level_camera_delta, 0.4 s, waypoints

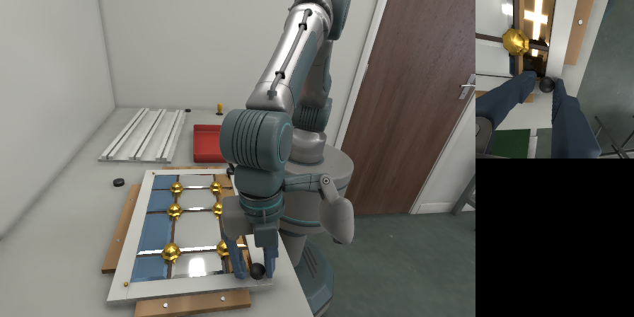R 79 372 292, 17 98 1, 98 -17 5, 33. Base. Camera 405, 4 48 88, 100 -8 0

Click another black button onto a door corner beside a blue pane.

R493465533500500501507 B501501500
